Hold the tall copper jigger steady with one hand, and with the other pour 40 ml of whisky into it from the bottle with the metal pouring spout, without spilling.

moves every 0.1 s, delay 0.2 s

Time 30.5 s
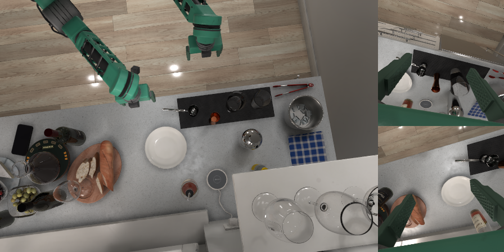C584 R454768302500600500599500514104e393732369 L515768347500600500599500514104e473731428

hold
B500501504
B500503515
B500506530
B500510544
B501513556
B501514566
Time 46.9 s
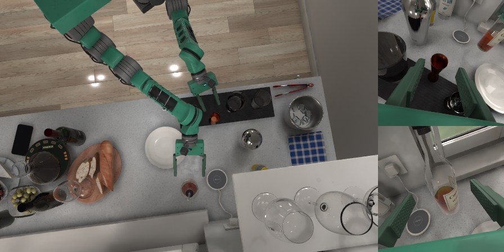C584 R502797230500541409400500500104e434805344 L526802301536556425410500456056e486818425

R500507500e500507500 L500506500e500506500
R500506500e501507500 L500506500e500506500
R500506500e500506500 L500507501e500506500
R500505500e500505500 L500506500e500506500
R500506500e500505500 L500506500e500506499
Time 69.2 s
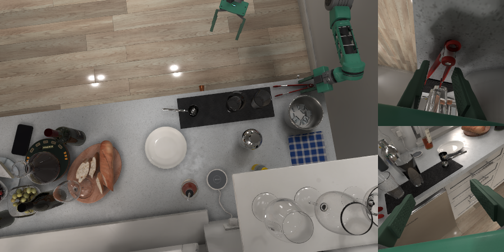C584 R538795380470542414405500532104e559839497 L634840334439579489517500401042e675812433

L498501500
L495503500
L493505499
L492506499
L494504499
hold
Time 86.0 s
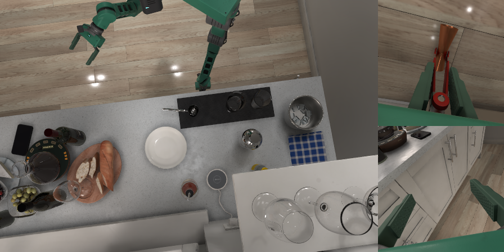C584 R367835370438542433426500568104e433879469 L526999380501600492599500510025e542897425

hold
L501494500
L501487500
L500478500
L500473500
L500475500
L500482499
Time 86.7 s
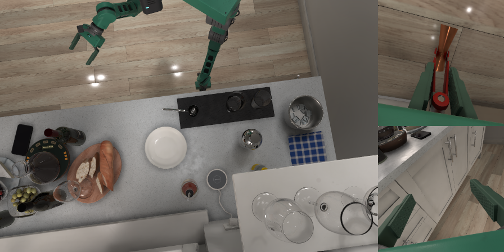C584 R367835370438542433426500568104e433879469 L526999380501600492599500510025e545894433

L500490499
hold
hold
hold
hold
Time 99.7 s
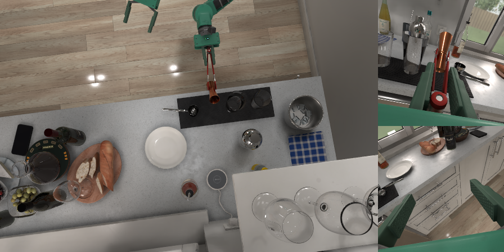C584 R444795389465542416408500538104e473839504 L525806345514500401401499486024e577833477

L503506468
L502504479
L502503487
L501502491
L501501493
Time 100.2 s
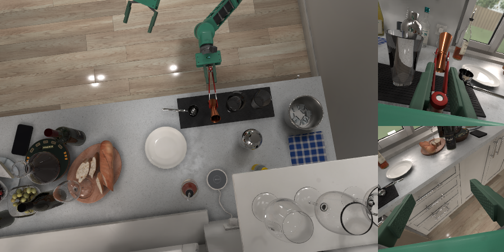C584 R444795389465542416408500538104e473839504 L527809327513500401401500487024e571831466

L500500495
hold
hold
hold
L501503495
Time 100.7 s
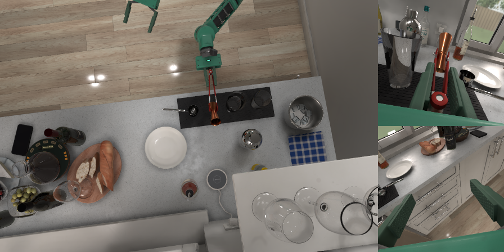C584 R444795389465542416408500538104e472839504 L527810325513500401401500487024e570830464

L502508488
L502515481
L502518478
L503520478500500500490
L503519480500500500491
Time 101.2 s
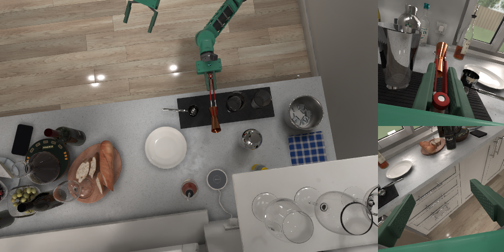C584 R444795389465542416408500538104e472839504 L527814319513500401401500487019e569830461

L502518487500500500491
L501516493499500500491
L500513498
L500509500
L500504500500500500492
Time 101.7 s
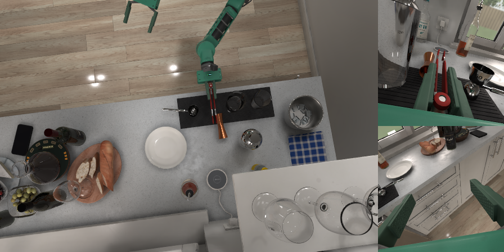C584 R444795389465542416408500538104e472839504 L528824312513499401401500487016e568831456

L500502500501500500492
L500500500501500500492
hold
hold
R500498500 L500498499
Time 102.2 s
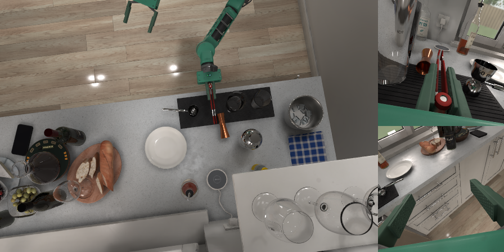C584 R444795389465542416408500538104e472839504 L528825312513500401401500487015e568832456

R500494500e500494500 L500493499e500492500
R500487500e500487501 L500486500e500485500
R500481500e500480501 L500479500e500479500
R500476500e500477499 L500476500e500477500
R500471500e500474496 L500471500e500475500
R500471499e500473497 L500471500e500475500
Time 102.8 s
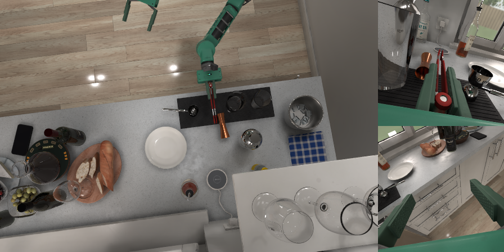C584 R444790389465542416408500538104e472835504 L528820312513500401401500487015e568826456

R500473499e500474499 L500473500e500475500
R500477500e500476501 L500477500e500476500
R500476500e500476500 L500476500e500476500
R500477500e500477500 L500477499e500477500
R500476500e500477499 L500475499e500477500
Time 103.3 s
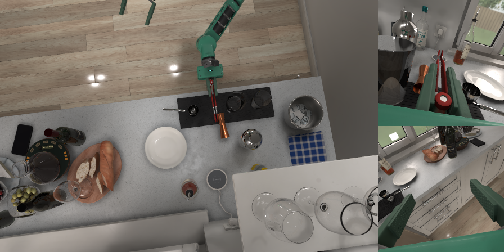C584 R444776389465542416408500538104e472822503 L528806312513500401401500487015e568814456

R500478500e500478501 L500478500e500478500
R500478500e500477500 L500477500e500478500
R500479500e500478500 L500478500e500478500
R500478500e500478500 L500477500e500478500
R500481500e500479502 L500481500e500479501
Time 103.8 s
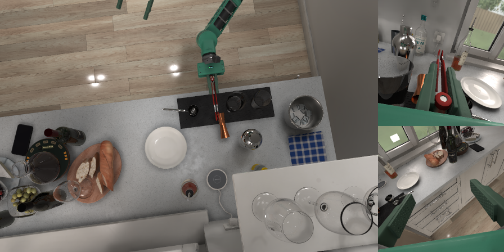C584 R444764389465542416408500538104e472810503 L528794312513500401401500487015e568802456

R500486500e500482505 L500487500e500482500
L500495500
hold
hold
hold
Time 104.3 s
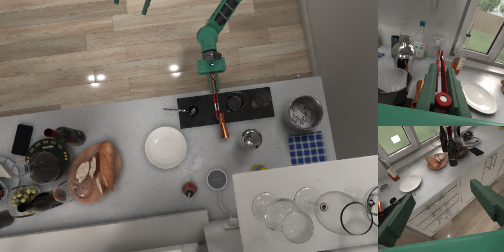C584 R444756389465542416408500538104e473801504 L528786312513500401401500487015e568792456

hold
hold
L500499503501498504500
L500499506504495509500
L499498511507493516500
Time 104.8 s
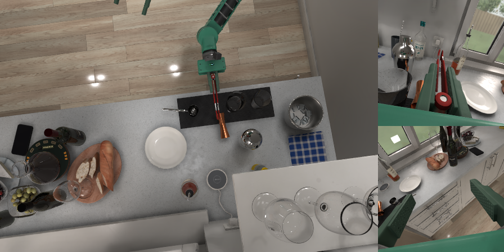C584 R444756389465542416408500538104e472801504 L528787312514501401401499486015e568793456

L498499514509491520500
L498500516510490522500
L498501515510489522500
L497500516510489523500
L497500516510490523500
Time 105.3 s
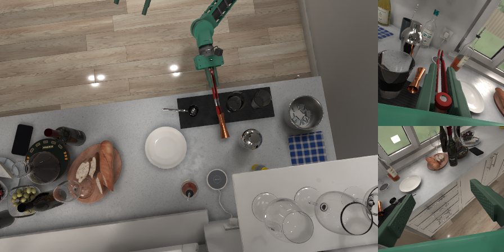C584 R444756389465542416408500538104e473801504 L528787318523517404407476473015e565789456

L497500516511490522500
L497501515511490522500
L496500515511490522500
L496503515512491522500
L495501515512491523500
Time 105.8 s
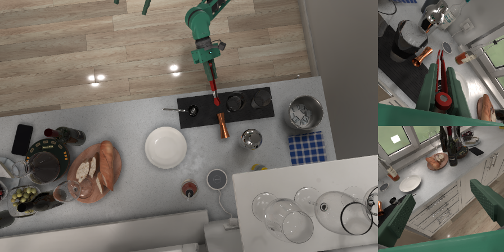C584 R444756389465542416408500538104e473801504 L527787326528545415429449450015e562783454

L495501514512491523500
L497501513512492523500
L499502513513493522500
L501502513513493522500
L503501512513493523500
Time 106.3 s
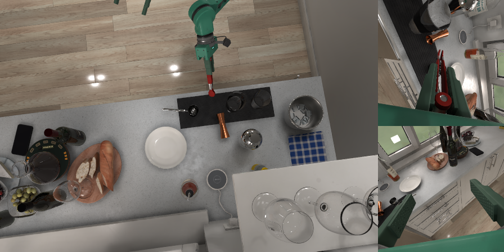C584 R444756389465542416408500538104e473801504 L524788334514572432465440428015e563776451

L505501511513494523500
L507501510513495523500
L508501509514496523500
L510501508514497523500
Re500499500 L512500507513498523500e520500495
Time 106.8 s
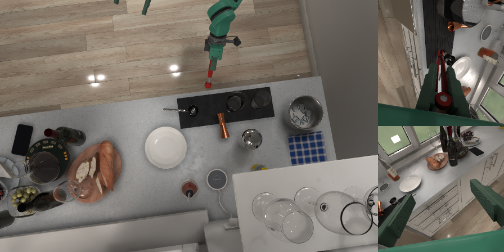C584 R444756389465542416408500538104e473801504 L526789339491586449493449414015e569773449

L515501505513499523500e521502496
L517501503513500524500e522501494
L519500501512502524500
L522501500511503525500
L525500499510505525500
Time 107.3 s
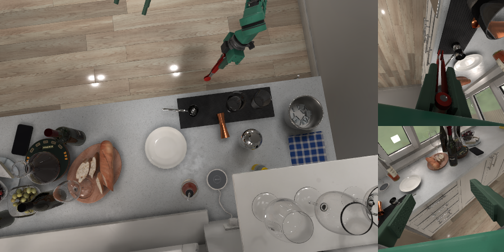C584 R444756389465542416408500538104e473800504 L532789343457585469513472405015e579772447

L528500497509506524500
L531498495508507524500
Re500499500 L530498494506508522500e522500479
Re500498500 L528499494503507518500e520504479
Re500498500 L521499495501506513500e515505483
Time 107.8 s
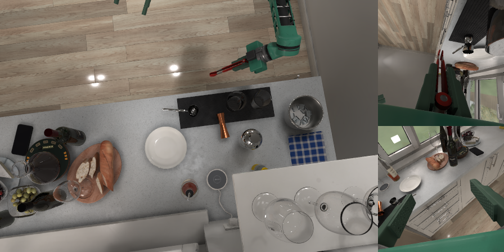C584 R444756389465542416408500538104e473800504 L546790342423563488511495401015e591770442

L516499497501504510500
hold
L503500500
hold
hold
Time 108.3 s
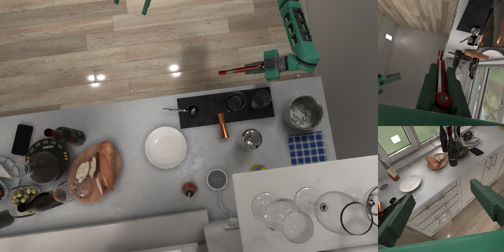C584 R444756389465542416408500538104e473800505 L556789340410544498503500400015e598771434

hold
B501504503
B503515510
B507530521
B509545530
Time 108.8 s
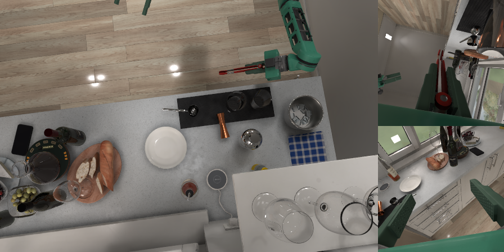C584 R445756388466542416407499538104e473800504 L557790340410545497503500400015e599771434

B511554537
L502499499500501501500 B511556539
B511553537
L499500500 B509545530
B506531521
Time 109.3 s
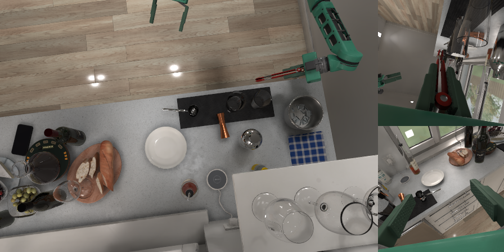C584 R483756369476542412404500526104e494800489 L601789334411544487514500401015e627771433

B503515511
hold
hold
hold
hold
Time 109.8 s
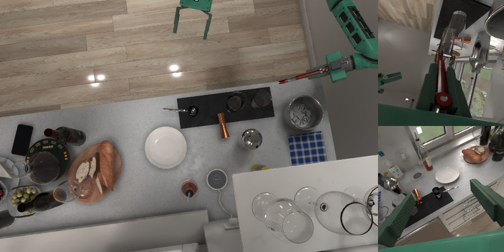C584 R501756362480542411402500522104e509800481 L619789333412544483519500402015e645771433

hold
hold
L500506500501500497500
Re500499500 L501512499501501492500e498504498
Re500498500 L502520499502501487500e496507496
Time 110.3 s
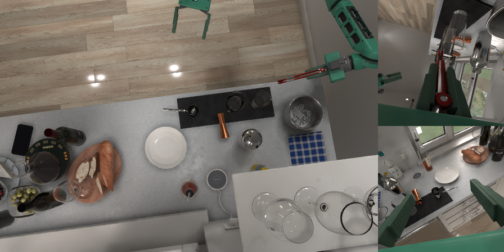C584 R500756362480542411402500521104e508800482 L619789333412544483519500402015e644771434

Re500498500 L502525498503501484500e494506495
L502529499504501482500
L503529499503501481500
L503532499503501482500
L502534498503501485500
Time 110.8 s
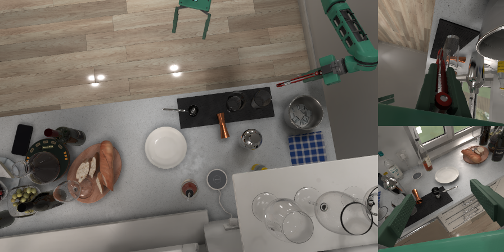C584 R501756362480542411402500521104e508800482 L620801333426566487518500402015e642773431

L500534498502501491500
L498530498500500496500
L498526498
L497520499
L498512498
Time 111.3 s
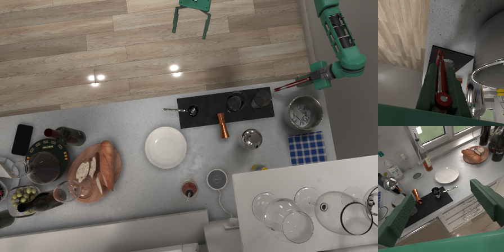C584 R501756362480542411402500521104e508800482 L620819332439579490517500401015e638778430

L499509499500500500510
L500505500500500500508
L499505500
hold
hold
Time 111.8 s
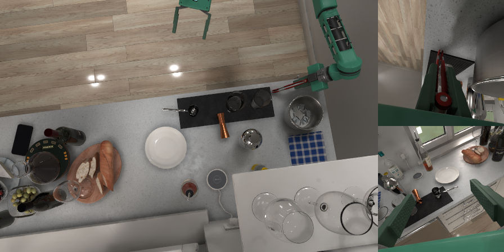C584 R501756362480542411402500521104e508800482 L620822332438578490516500401015e638779430

hold
L500499500500500500497
L500499500500500500500
L501500500
L504502500
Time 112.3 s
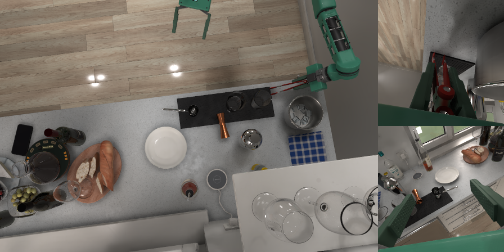C584 R501756362480542411402500521104e508800482 L619823332439579490516500401024e638780430

L507505501
L510508501
L511511502
L512514502
L513517502
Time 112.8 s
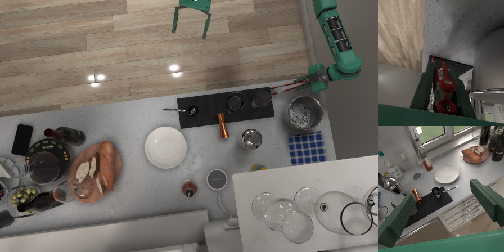C584 R501756362480542411402500521104e508800482 L623826332439579490516500401024e639780430

L512519502
L511519502
L509518502
L507517501
L505514500
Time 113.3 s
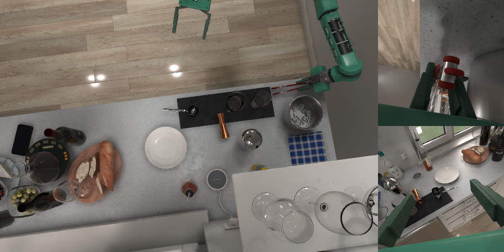C584 R501756362480542411402500521104e508800482 L628835333439579490516500401024e641782430

L504512500
L502506500
hold
L500500500
hold
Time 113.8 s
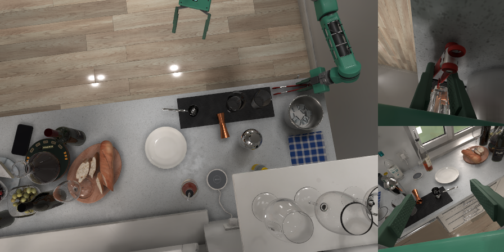C584 R501756362480542411402500521104e508800482 L631841333439579490516500401024e642784430

hold
L500502500
L501504500500500500524
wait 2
L500500500
hold
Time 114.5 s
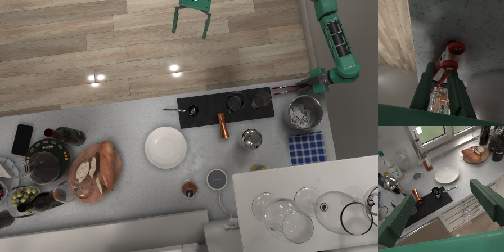C584 R500756362480542411402500521104e508800482 L631842334439579490516500401024e642784430

hold
hold
hold
hold
R500503499501500500500 L501496500
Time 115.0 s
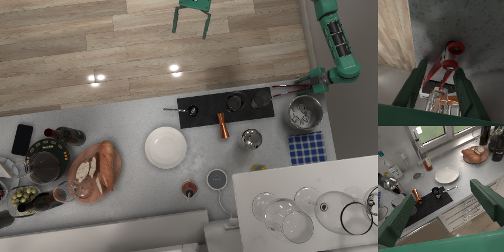C584 R501756362480542411402500521104e508800482 L631842334439579490516500401048e642784430

R501506497502501499500 L501491501
R502509494504501499500 L502482502
R503511493505501499500 L502474503
R503515491506502498500 L503461505499501499500
R503518490507502497500 L503452509497502497500
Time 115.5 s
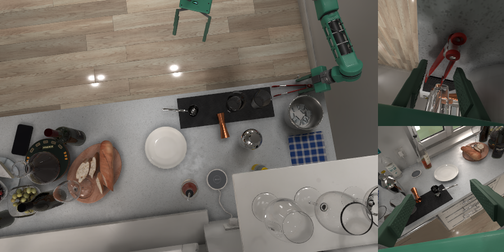C584 R501759361480545413403500522104e508799481 L631837334439579490517500401048e642784431

R503519489507503497500 L499453515491506493500
R503518489507503498500 L492460520485510488500
R504518490508503498500 L486469521482512485500
R504517490508503498500 L485472518481512484500
R504517489507503498500 L485475514481513484500
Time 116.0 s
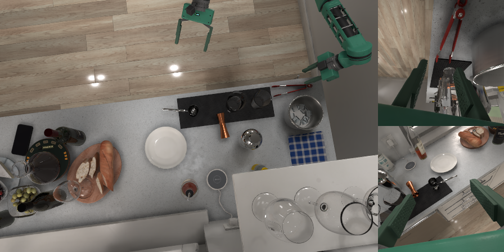C584 R503768355478556420404501527104e509797475 L630815341448584482506483402048e639783439

R505517490507503497500 L484476511481513483508
R505516490507503497500 L482480507481513483500
R505515490507503497460 L482481504482512483500
R505515489507503497460 L483483500483512483500
R506515490507503497460 L483483498482512482500
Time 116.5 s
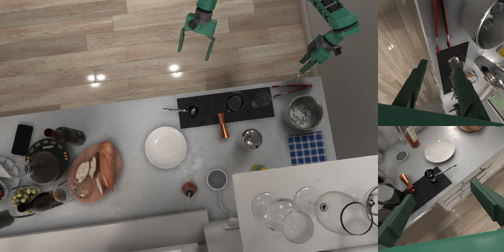C584 R505777350477567430405501532104e510794468 L622803347468587462476454415048e631792453

R505514490507503498500 L482486495482512482500
R505514490507503498500 L482486494483512482500
R506513490507504497460 L482487491483512481500
R507512490506504497462 L482487489483512481500
R507512490506504497500 L481489488483511481500
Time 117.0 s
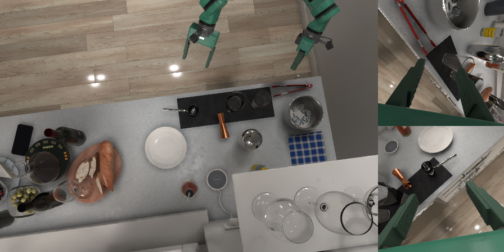C584 R508785344476578442408501539079e512789459 L612795344486578439440444442056e624800460

R507512490507504497500 L481489486484511481500
R507511490507504497500 L481489484484511480500
R507509490506504497500 L481489483483510479500
R507510491506504497500 L480491483483510479500
R507510491506504497500 L479493483484510479500
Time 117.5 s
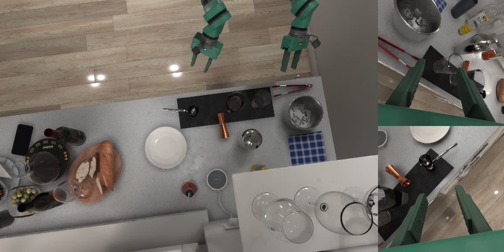C584 R512790339477585453411501545050e514784450 L603789337497560420414458471056e620806463

R507508492506504497500 L479492482484509479500
R506506493505504497500 L480492482484508479500
R505505494504503498500 L481494484486507481500
R504504495503502499500 L484496487488506484500
R504503496502502499500 L488496490491504489500
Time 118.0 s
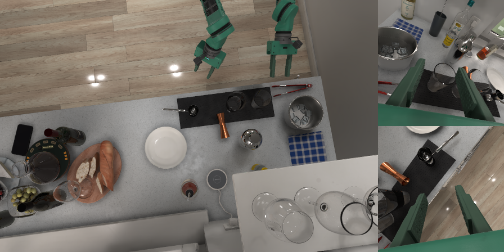C584 R515794335478590462414500551050e515779444 L593785329502539408401485492056e618809464

R503502498502502499500 L492498493494503492500
L496499496497502496500
hold
R500500500 L500500500
hold
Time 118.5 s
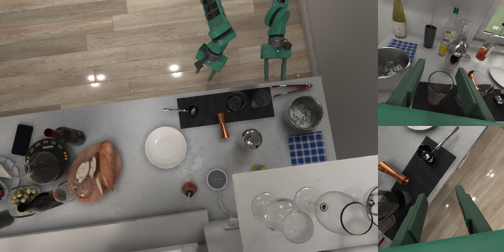C584 R516795334478591466416500554050e516777441 L589784325501528404400500499056e616810464

hold
hold
hold
R499500500
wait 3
B500498502
